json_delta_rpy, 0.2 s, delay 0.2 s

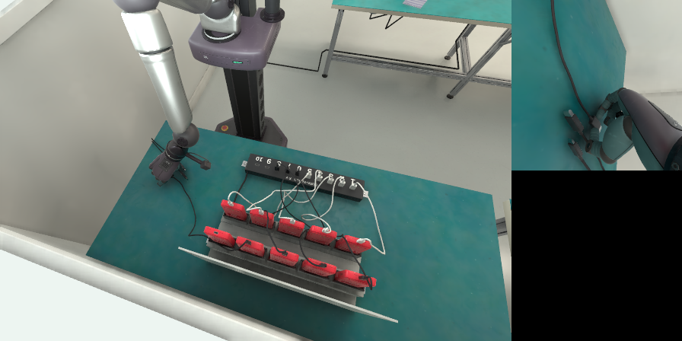R 537 -82 1, -22 -42 -88, 94 -34 -8, 8, tips 18 29 106, 18 60 108, 6 43 74, -10 41 65, -22 39 59. Base. Camera 796 372 754, -42 -18 -89, -28 96 -6

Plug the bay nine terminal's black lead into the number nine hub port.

{"arm": {"grip": 0.01, "thumb": {"thumb_x": 0.0, "thumb_y": 1.7, "thumb_z": -0.5}, "index": {"index_x": 0.0, "index_y": -1.2, "index_z": -0.5}, "middle": {"middle_x": 0.0, "middle_y": 0.0, "middle_z": -1.0}, "ring": {"ring_x": 0.0, "ring_y": -0.1, "ring_z": -2.1}, "little": {"little_x": 0.4, "little_y": 0.5, "little_z": -1.0}}}
